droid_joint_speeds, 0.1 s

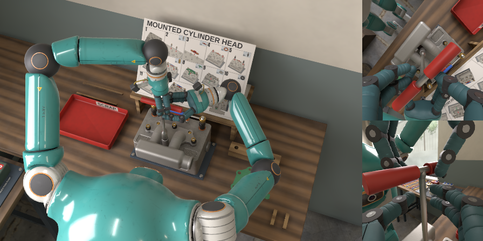R joints 63 34 -29 84 143 -86 22, 390 6 345, -61 80 0, 80 61 1, 22, tips 0 -20 146, 12 19 147, -12 19 147. L joints 142 47 -97 96 -48 84 105, 383 16 388, 0 0 -100, 83 55 0, 36, tips 0 27 146, 12 -26 147, -12 -26 147. Torso joints 471. Base. Camera -434 -298 1531, 55 17 -82, 26 -96 -2

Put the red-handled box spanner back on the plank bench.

[0.00, 0.00, 0.00, 0.00, 0.00, 0.00, 0.00, 0.87, 0.000, 0.053, 0.000, 0.000, -0.048, -0.003, 0.000, -0.051, 0.000, 0.00, 0.00, 0.00, 0.00, 0.00, 0.00, 0.00, 0.72, 0.000, 0.000, 0.000, 0.000, 0.000, 0.000, 0.000, 0.000, 0.000, 0.000, 0.000, 0.000, 0.00]
